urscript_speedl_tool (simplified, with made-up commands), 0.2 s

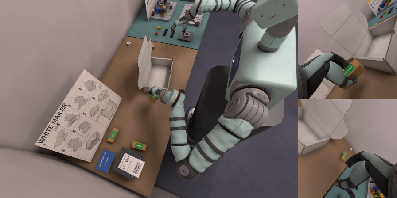R 107 734 831, -5 100 1, -98 -5 17, 51, tips 13 8 104, 17 71 105, 3 71 105. L -53 778 405, -20 96 18, 73 27 -63, 30, tips 13 -18 104, 17 -60 105, 3 -60 105. Base. Camera 896, -10 89 44, 99 12 0

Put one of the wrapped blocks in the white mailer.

right: speedl(in_tool([-0.002, -0.001, 0.000, 0.00, 0.00, 0.00]), a=5)
right: rq_move(95)
right: set_thumb([0.000, 0.000, 0.000])
right: set_index([0.000, 0.000, 0.000])
right: set_middle([0.000, 0.000, 0.000])
left: speedl(in_tool([0.182, -0.148, 0.041, 0.03, -0.14, -0.50]), a=5)
left: rq_move(208)
left: set_thumb([-0.004, -0.006, 0.000])
left: set_index([0.005, 0.001, 0.003])
left: set_middle([0.000, 0.000, 0.000])
set_base([0.000, 0.000, 0.00])
